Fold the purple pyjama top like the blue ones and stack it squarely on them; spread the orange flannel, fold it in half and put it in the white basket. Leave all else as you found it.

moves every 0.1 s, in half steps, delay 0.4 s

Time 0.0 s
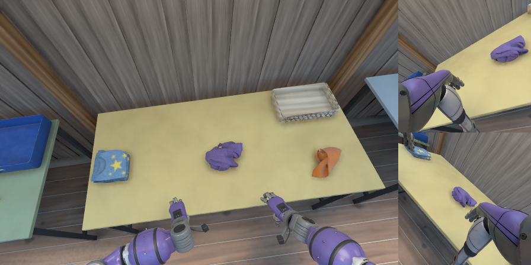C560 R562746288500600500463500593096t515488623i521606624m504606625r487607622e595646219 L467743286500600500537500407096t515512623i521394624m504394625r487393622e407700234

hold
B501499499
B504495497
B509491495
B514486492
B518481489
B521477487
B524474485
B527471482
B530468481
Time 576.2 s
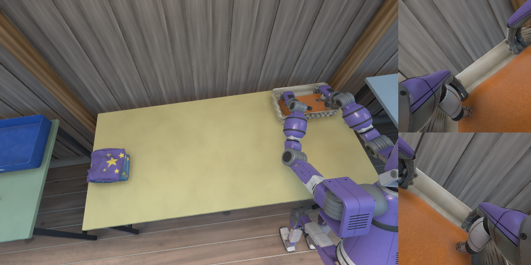C560 R676782470494595531481468593033t515523625i521571625m504571625r488572621e716757367 L625782463500595531502531405022t515470624i521433625m504433625r487438622e606759354

R500506503489500497500 L500502503490500501500r500497500
R500506503486500497500 L501502504489500500500t499504500m500499500r500495500
R500506503486500497500 L500504506489500500500t499504501i500499500r500494500
R499506504487500498500 L499502504489500500500
R499506504489502497500 L500504503489500500500t500504501
R500506503489500497500 L500504503486500500500t500504501
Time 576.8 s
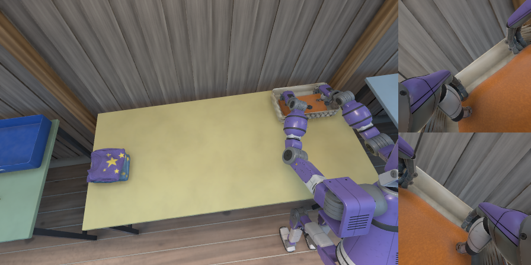C560 R676782471495597524481475595034t515522624i521571625m504571625r488572621e714754369 L625783463499597525502525403023t515471623i521433625m504433625r487435622e607756356

R500506503486500497500t500496501 L499504504486500500500t500504501
R501506504486500497500t500502500i500499500m500499500r500496500 L499504504489500500500t500505501
R500504503489500497500t500508499i500496500m500498500r500495500 L500504503490500498500
Rt501513497i500493499m500496499 L500504503494500500500
R500502503t501512498r500497500
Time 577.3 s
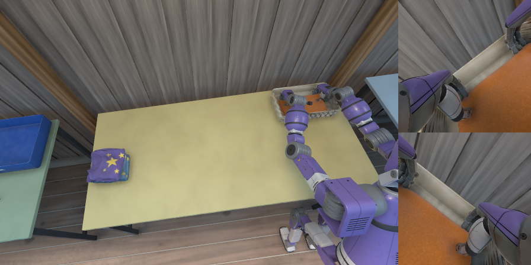C560 R676783471497599514481486597035t515521624i521571625m504571625r488572621e711748372 L625783463500599514502514401026t515473624i521432625m504432625r487431622e609751359

R500502503500500500500t500506499r500497500
R499500501t500500501i499500500m500498500r500497500 L500502500500500500500
Rt499498501i500501501r500497500
Rt499497501 Lt499504501
Rr500498500
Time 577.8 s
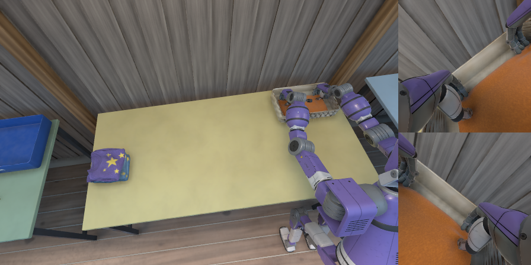C560 R676783471499600507481493598021t516531622i521565624m504568624r488566621e707741374 L625783464500600509502509400027t515474624i521432625m504432625r487431622e612745362

Rt500501500i500498500m500498500r500498500 Lt500499500i500501500m500502500r500504500
Rt501511497i499492498m500495499 L499504499t500495500i500503500m500505500r500506500
R501502499t502523492i499486496m500491498 L500504497t500494499
R501502496t503529488i499483494m500489497r500499500 L499504496499500501500t500495500i500504500m500505500r500506500
Rt502521491i500487495m500491497r500498500 Lt500495500i500504500m500505500r500506500
R501502499t502517492i500487495m500492497r500497500 L499502499500500500500m500505500r500506500
R501502499t502516493i500486495r500496500 L499504499t500495500i500504500m500505500r500506499
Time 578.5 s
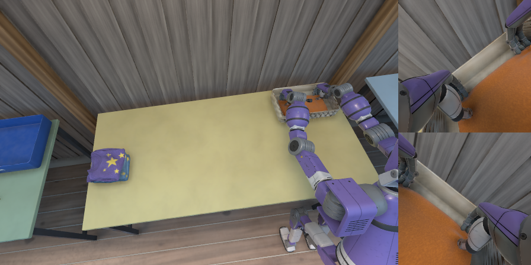C560 R676783471499600507481493598019t515531623i521564625m504566625r488562621e707740374 L625783463500600509502509400025t515474625i521433625m504434625r487435622e612745362

R503504497t502517492i499485494m500492498 L497504497500500500500t500494500i500504500m500505500r500506499
Ri499484494r500497500 L497504497t500494500m500505500r500506500
R501504499t502517492m501492498r500497500 L497506497t500493499i500505500m500506499r500505500
R500504497i499483493m501492497 L497506497t500492499i500505500m500506499r500505500
Rt502518491i499483493m501491497r500498500 Lt500495499i500505500m500506499r500505500
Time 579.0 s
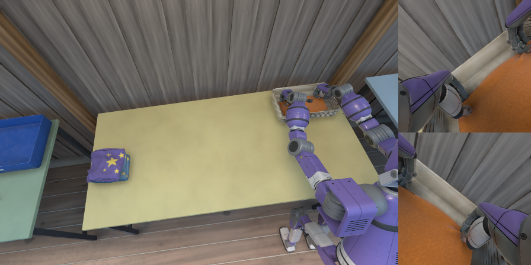C560 R676783470499600507480493598000t517546619i521558624m504559623r488559621e708742374 L625783462500600508502508400014t515468625i521438625m504441625r487443622e611746362

R501506499i498482493r500498500 L499506499497500500500t499497499i500506500m500506499
Li500507500m500501499
Rt502519490m500490496r500498500 Li500507499
Rt503520490i500482492 Li500508498
Lt500487496i499508497m500505498
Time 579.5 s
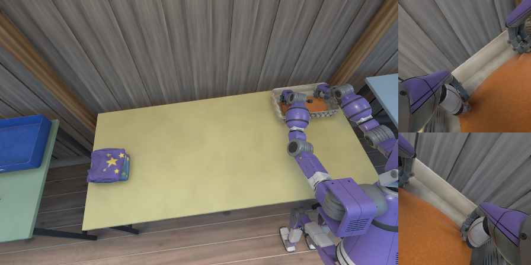C560 R676783470499600507480493598000t517547620i522558624m504558624r488555621e708743373 L625783462500600508502508400006t516465626i521442626m504446626r487451622e611747361

Ri502483493m501491496r500499500 Lt502474491i498514494m501509497
Rr500498500 Lt503463483i498520490m501512495
Rt502516492 Lt504462482i498521490m501512494
Ri497482492m501497499
R499500501r500499500
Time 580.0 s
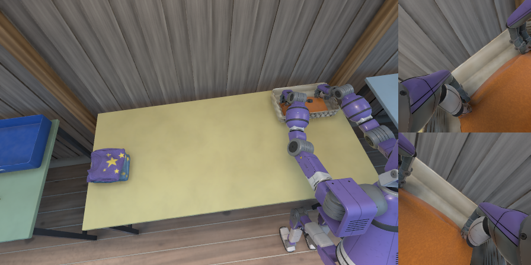C560 R676784470499600507481493598000t516551618i517555624m503552623r488552621e709744373 L625783462500600507502507400005t516466625i522447626m504446626r487453622e611746361

Rt503515492m501496499r500499500
Rt499488506i496500501m499502503r500497500
Rt499490506i496498501m499500503r500497500
Rm499499502
Rt500495504i498493499m500498502
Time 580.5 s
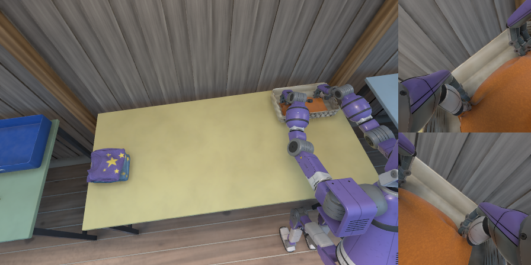C560 R676784470499600507481493598000t516553618i525553624m505549622r488550622e709744373 L625783462500600507502507400001t516463625i522447626m503448626r487453622e611746361

Rt500497503i499491498m500498501
hold
Ri499492498m500501500r500501500
R500500500t500489502i499500500m500508501r499509501
R500496500t500481502i499512500m500521502r499521501
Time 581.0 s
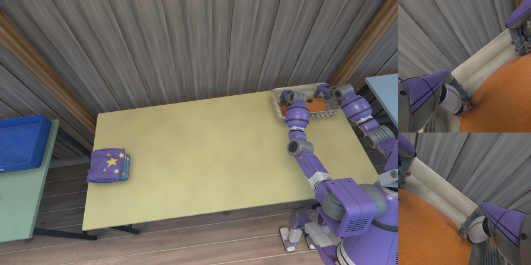C560 R676784470499600507481493598000t515549622i522556627m504548625r488547622e708743373 L625783462500600507502507400001t516463625i522447626m503448626r487453622e611746361

R501494501t500472501i499518499m499523501r499524501
R500492503t500476499m500520499r501516499
R499492501t500479497i499511498m501511498r501509499
R499492501t500485497m501505499r501505499
R500492500t500495500r500503500
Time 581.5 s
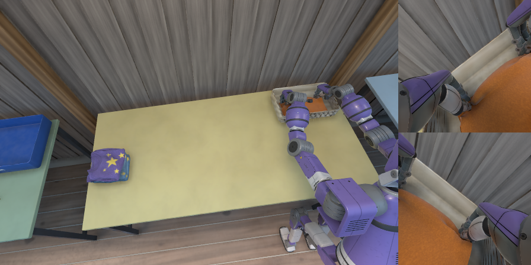C560 R676783470499600507481493598000t515545624i522557627m504553626r487555622e709743373 L625783462500600507502507400001t516463625i522447626m503448626r487453622e611746361

R500494500t500502501
R500496500t500505502
R500496497t500504501
R500496497
R500498497
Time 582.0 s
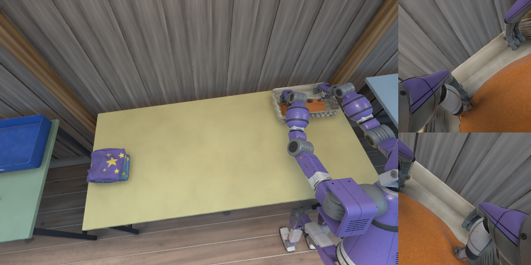C560 R676780470499600507480493598044t515515623i521574625m504574625r488574622e709743374 L625783462500600507502506400001t516463625i522447626m503448626r487453622e611746361

R500498497
R500498497
R500496497
R500496497
R501498499
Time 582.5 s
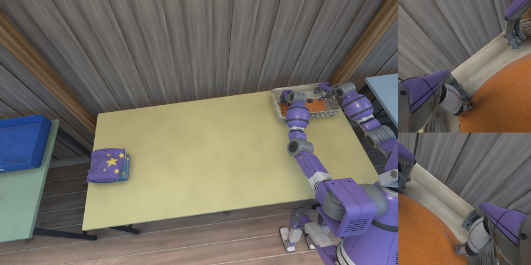C560 R676779469499600507480493598039t515520624i521574625m504574625r487575622e709743373 L625783462500600507502506400001t516463625i522447626m503448626r487453622e611746361

hold
hold
R500504500497500500500t500501500m500499500r500499500
R500506497496500499500r500495500
R499506496493500498500t500508499i500496500m500497500r500494500
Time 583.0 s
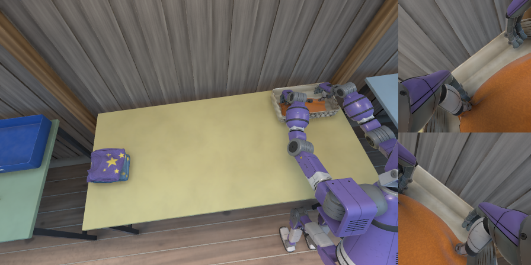C560 R676779468499600507481493598039t515520624i521574625m504574625r487575622e710744373 L625783462500600507502506400001t516463625i522447626m503448626r487453622e611746361

R499504496493500498500t500502500i500499500r500498500
R500504497494500500500t500503500i500499500r500498500
R500508497494500500500t501512498i500493499m500496499r500497500
R499508499496500499500t500501500i500499500m500499500r500499500
R499508499496500499500t500508498i500495499m500497499r500497500
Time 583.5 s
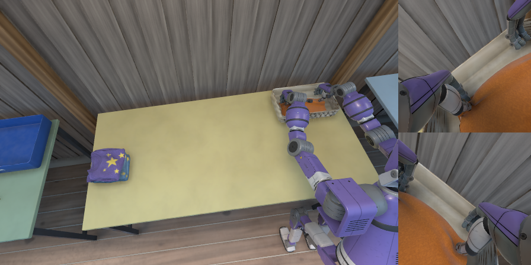C560 R676779467499600503481497598034t515524624i521572625m504572625r487570622e710743373 L625783462500600507502506400001t516463625i522447626m503448626r487453622e611746361

R500508500t499493501i500502501m500501500r500503500
R501508501497500500500
R500508500
R500508500497500500500
R500510500496500499500
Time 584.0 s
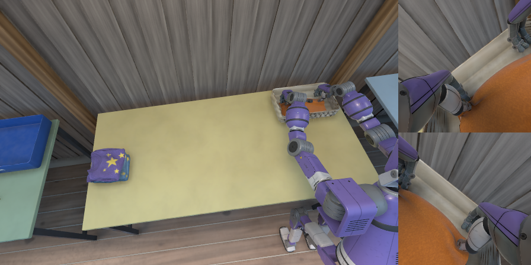C560 R676781466500600499481501598023t516530623i521568625m504569625r487567622e708741374 L625783462500600507502507400001t516463625i522447626m503448626r487453622e611746361

R499508501
R500508500499500499500
R501508501499500499500
hold
hold
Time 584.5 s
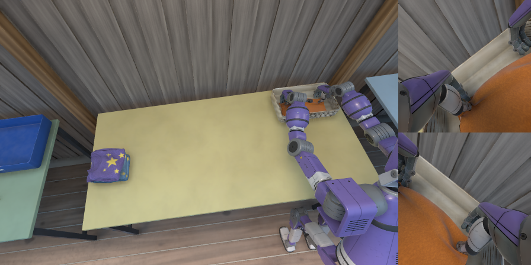C560 R676783466501600496481504598031t515524624i521570626m504570625r487571622e707740374 L625783462500600507502506400001t516463625i522447626m503448626r487453622e611746361

R500504500
Rt500499501
Rt500502501i500496500m500498501r500497500
Rt500505500i500494499m500496500r500495500
Rt500506500i500494500r500495500
Rt500507500i500495500m500495500r500495500
Ri500496500m500496500r500495500
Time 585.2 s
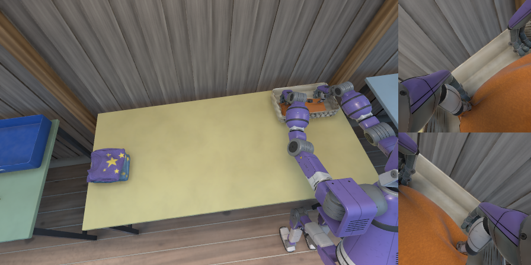C560 R676784466501600496481504598030t515524624i521570626m504570625r487571622e706739375 L625783462500600507502507400001t516463625i522447626m503448626r487453622e611746361

Rt500506499i500494500m500496500r500495500
Rt500507499i500495500m500495500r500495500
Rt500507499i500495500m500495500r500495500
Ri500494500m500495500r500495500
Rt500505500i500494500m500495500r500495500
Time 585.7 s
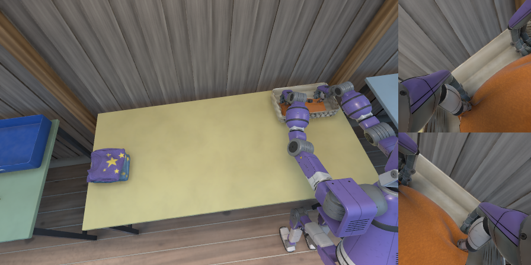C560 R676784466501600496481505598019t515529625i521563625m504564625r487564622e706739375 L625783461500600507502507400001t516463625i522447626m503448626r487453622e611746361

Rt500505500i500494500m500495500r500494500
Rt500506500i500493499m500495500r500494500
Rt500503499i500492498m500495500r500494500
Rm500494500r500495500
Ri499496499m500493499
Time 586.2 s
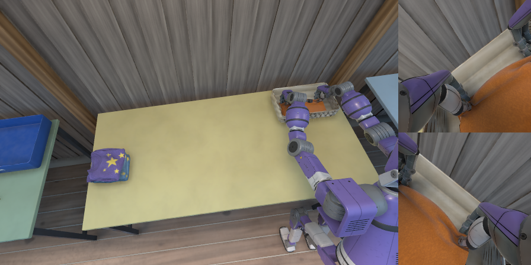C560 R676784466501600496481505598007t515534625i521556626m504557625r487556622e706739375 L625783462500600507502507400001t516463625i522447626m503448626r487453622e611746361

Rt500506499i499496499m500498499
Rt502519494i499490496m500496497
Rt503532488i498482493m501493495
Rt505539481i497477489m501489493
Rm501489494
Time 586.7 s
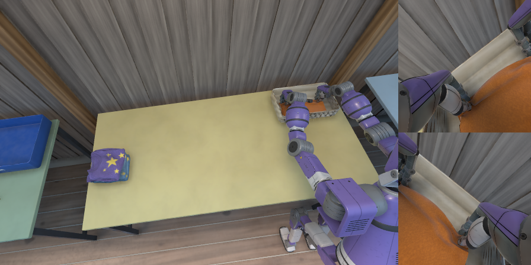C560 R676784466501600496481504598004t515533625i522552626m504551627r487548622e706738375 L625783462500600507502507400001t516463625i522447626m503448626r487453622e611746361

R500506503
hold
hold
hold
hold
R500506503
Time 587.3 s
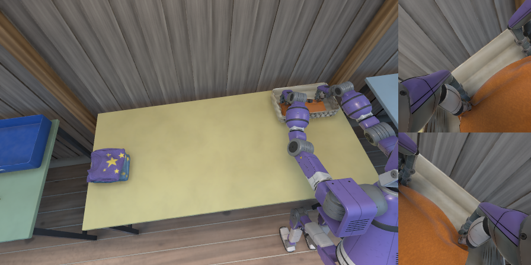C560 R676784466501600496481504598001t515536625i522551626m505552626r487547622e706738375 L625783461500600507502507400001t516463625i522447626m503448626r487453622e611746361

hold
R500504503
hold
hold
hold
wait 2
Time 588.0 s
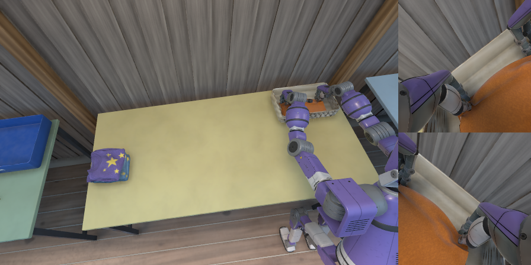C560 R676784467501600496481505598001t515536625i522552626m505552626r487547622e705737375 L625783462500600507502507400001t516463625i522447626m503448626r487453622e611746361

R501500501 L499504501
R500494500503500500500 L499500501501500501500
R500492500504500501500 L500496500503500500500
R500490500504500501500 L500492500
R499486501504500501500 L500490500
R500486500504500501500 L500490500i497522489
R500488500504500501500 L500490500501500501500
R501488501506500500500 L500488500503500500500
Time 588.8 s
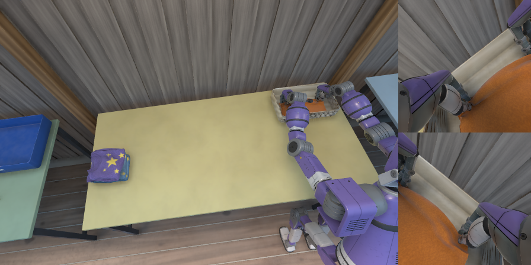C560 R676782467501600497480503598001t515536625i522552626m505552626r487547622e707740374 L625782462500600507502507400001t516463625i522447626m503448626r487453622e611747361

R500480503507500502500 L500482500503500500500
R499474501508500503500 L499478501506500500500
R499470501508500503500 L500472503506500500500
R500470503510500502500 L500474503506500500500
R500470503510500502500 L500472503506500500500
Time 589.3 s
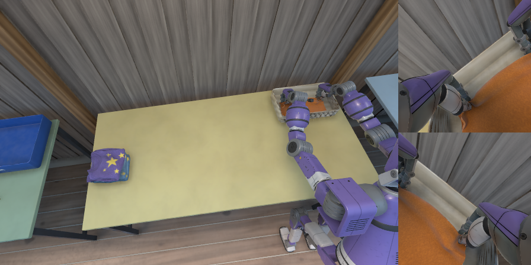C560 R676779467500600502481498598001t515536625i522552626m505552626r487547622e709742374 L625780462500600509502509400000t517463625i522446626m503448626r487453622e610747361

R500472503508500500500 L499474501506500500500
R499470501508500503500e514500500 L499472501506500500500
R499470501508500503500 L499474501506500500500
R500470506510500502500 L500472506508500500500e490494501
R498470507510500502500 L500472508508500500500e491492503
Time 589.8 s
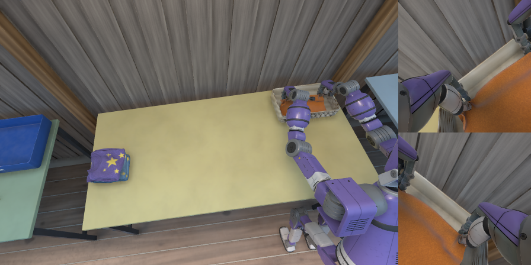C560 R676772468498599510481490598001t515536625i522552626m505553626r487547622e711744373 L624773462500599513502513401000t517463625i522446626m503448626r487453622e609747361

R500468508508500503500 L500472508508500500500
R500468508508500503500 L498472507508500500500
R500468508510500502500 L498472507507500502500
R498468507510500502500 L498470510508500500500
R498468507510500502500t504536482 L498472510508500500500
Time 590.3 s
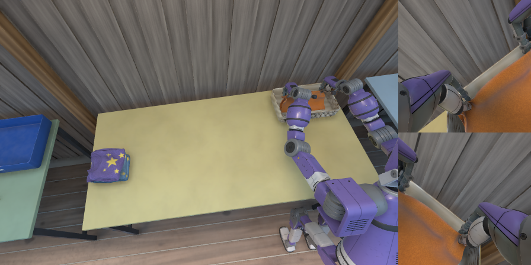C560 R676763469497598519481481596001t515536625i522552626m505553626r487547622e714744373 L624765464500598520502520402000t517462625i522446626m503448626r487453622e607745361

R498470510508500500500 L498472510508500500500
R498474513507500502500 L498472513508500500500
R498476516507500502500 L498476516507500499500
R498476518508500503500 L498480518507500499500
R495476518510500502500 L498478518508500500500
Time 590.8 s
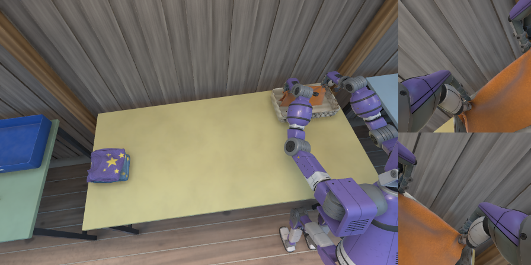C560 R675754472495596527481472594001t515536625i522552626m505553626r487547622e714742374 L624758466499596527502527404000t517462625i522446626m503448626r487453622e607744362

R497478517508500500500 L500478517507500502500
R498478516507500502500 L498480516507500502500
R498486510 L498486510
L500496503503500500500
L500500500
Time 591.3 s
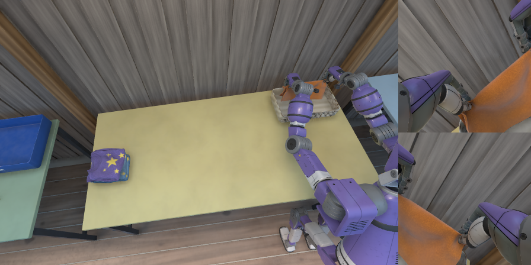C560 R675748476493594534482465592001t515537625i522552626m505553626r487547622e713739375 L623751471500594534502534406000t517462625i522446626m503448626r487453622e607740363

hold
hold
hold
hold
hold
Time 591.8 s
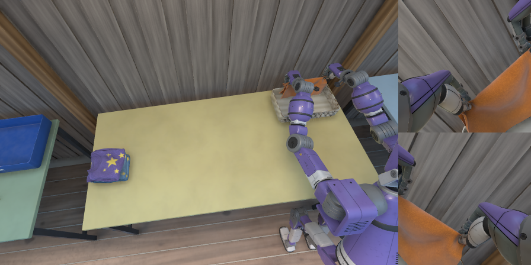C560 R674744479493593537482462591001t515537625i522552626m505553626r487547622e712736376 L623748473499593538502538407000t517462625i522446626m503448626r487453622e608738364

hold
hold
hold
hold
hold
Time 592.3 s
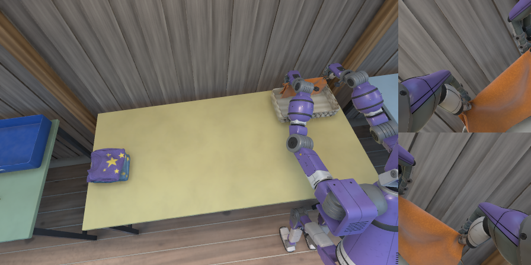C560 R674744479493593537482462591001t515537625i522552626m505553626r487547622e712736376 L623748473499593538502538407000t517462625i522446626m503448626r487453622e608738364

hold
hold
hold
hold
hold
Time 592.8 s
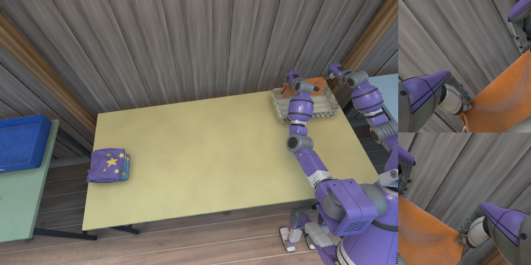C560 R674745479493593537482462591001t515537625i522552626m505553626r487547622e712736376 L623748473499593538502538407000t517462625i522446626m503448626r487453622e608738364

hold
hold
hold
hold
hold
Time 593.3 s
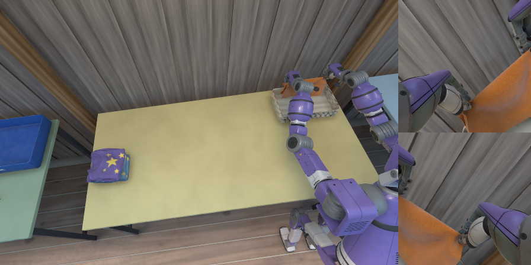C560 R674744479493593537482462591001t515537625i522552626m505553626r487547622e712736376 L623748473499593538502538407000t517462625i522446626m503448626r487453622e608738364

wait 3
R500504506507500502500 L500506506506500500500
R500506511514500503500 L498514510514500500500
R500508511517500503500 L497518511517500500500
R498508510517500503500 L497518511517500500500
R497508511517500503500 L500516511517500500500
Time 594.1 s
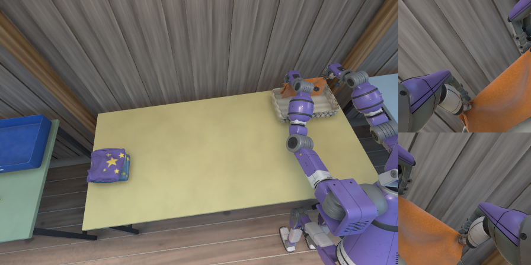C560 R674744479493592538482462591001t515537625i522552626m505553626r487547622e712737376 L623748473499592538502538408000t517462625i522446626m503448626r487453622e608739364

R498508513517500503500 L500518511517500500500
R498506513517500503500 L498518513517500500500
R498508510514500503500 L497518511514500500500
R498510507511500503500 L500516506511500500500
R499512504508500503500 L500516503508500500500
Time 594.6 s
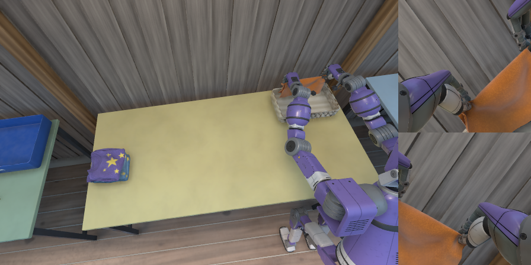C560 R674746482490586550483450585001t515537625i522552626m505553627r487547622e713742374 L623752477499586550502550414000t517462625i522446626m503448626r487453622e607744361

R500514503507500502500 L500516503508500500500
R499514501507500502500 L500516503506500500500
R501514501507500502500 L500516503506500500500
R500512500 L500512500506500500500
R502510493500500500500 L500512492
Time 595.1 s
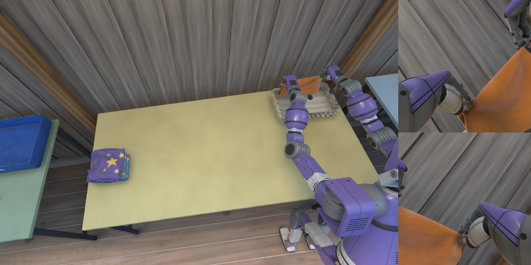C560 R674748485488580559485440578001t515537625i522552626m505553627r487547622e714746372 L622756479499580560502560420000t517461625i523445627m503448626r487453622e608749359

R502512482496500499500 L502512484497500500500
R505512476493500498500 L502510479494500500500
R503510475493500498500 L503510477493500501500
R502512476493500498500 L502510479493500501500
R503510477492500497500 L502510482493500498500
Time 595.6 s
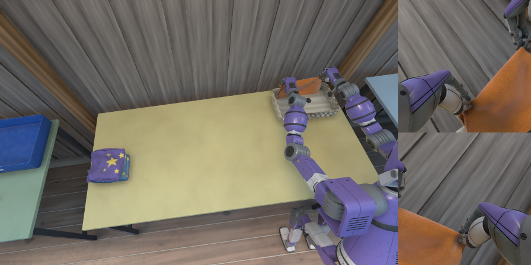C560 R673752485488577562485436576001t515537625i522552626m505553627r487547622e714750371 L623760479499577564501564423000t517461624i523445627m503448626r487453622e608753358

R503510477490500498500e520504498 L502508482493500498500
R502506479490498498500e523498500 L503504483492500500500
R502506479490498498500e517500500 L503504483492500500500
R502506479490500498500 L503504483492500500500e487502496
R503508477489500497500 L500504483492500500500e483500497
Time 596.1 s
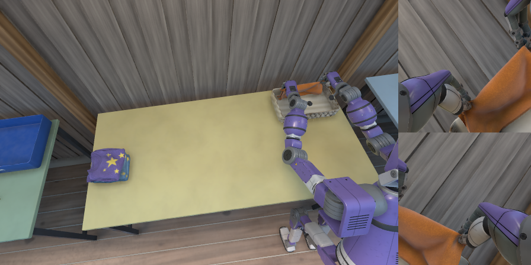C560 R674755478489581557484442580001t515537625i522552626m505553627r487547622e717755368 L623763473499581559501559419000t517461624i523445627m503448626r487453622e606757355

R503504477489500497500 L500502483492500500500e483498497
R503506477489500497500 L503504483492500500500e483496497
R502506479490500498500 L503504483492500500500e486496497
Le493498498
R500502497497500500500
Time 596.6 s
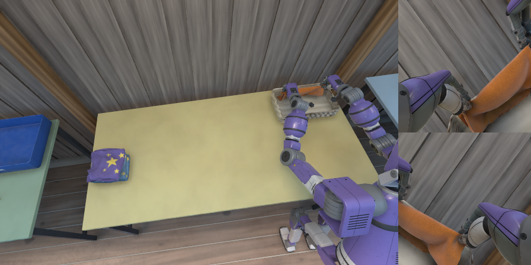C560 R675757472490586549483450585001t515537625i522552626m505553627r487547622e721755368 L624764468499585553502553415000t517461625i523445627m503448625r487453622e603758354

hold
hold
hold
hold
hold
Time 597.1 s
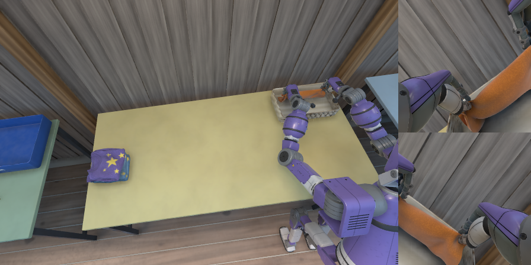C560 R676758467491590544482456588001t515537625i522552626m505553626r487547622e722756367 L624765465499587548502548413000t517461625i523446626m503448625r487453622e601758353

hold
R502506493496500499500 L502506493497500500500
R503514483490500498500 L502512487492500500500
R503518480487500498500 L502514484489500500500
R503518480489500497500 L502512484492500500500
R502518482489500497500 L500512486492500500500
R502518482489500497500 L500512486490500498500
R503518480487500498500 L500512486489500500500
